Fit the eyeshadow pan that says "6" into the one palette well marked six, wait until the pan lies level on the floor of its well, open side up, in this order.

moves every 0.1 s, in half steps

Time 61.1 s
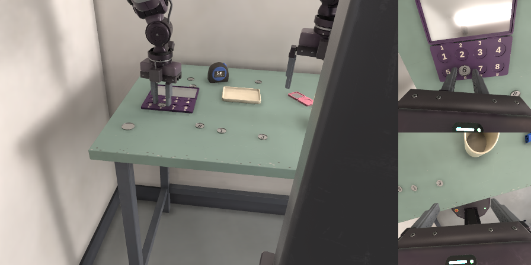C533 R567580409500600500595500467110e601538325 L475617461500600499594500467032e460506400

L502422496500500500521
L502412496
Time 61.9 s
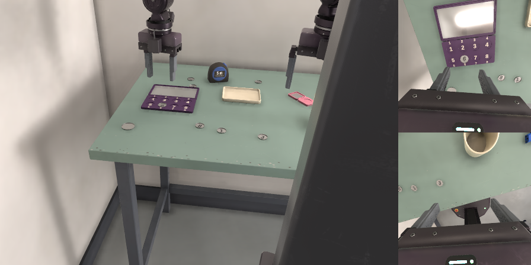C533 R567580409500600500595500467110e601538325 L475597461500600499594500467061e450496399

hold
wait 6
L502496496
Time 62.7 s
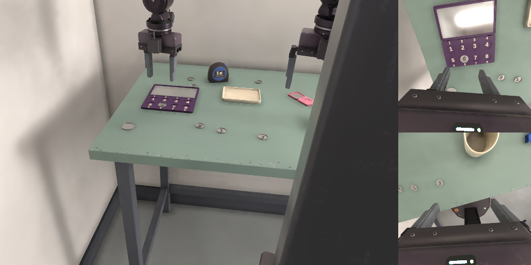C533 R567580409500600500595500467110e601538325 L475597461500600499594500467061e450496399

hold
hold
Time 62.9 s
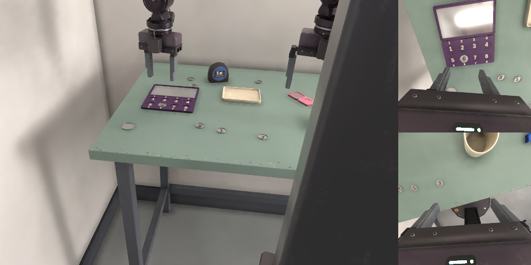C533 R567580409500600500595500467110e601538325 L475597461500600499594500467061e450496399

hold
hold
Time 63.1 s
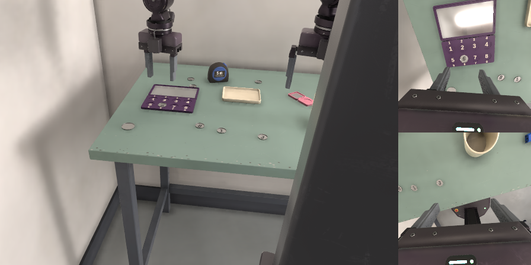C533 R567580409500600500595500467110e601538325 L475597461500600499594500467061e450496399

done
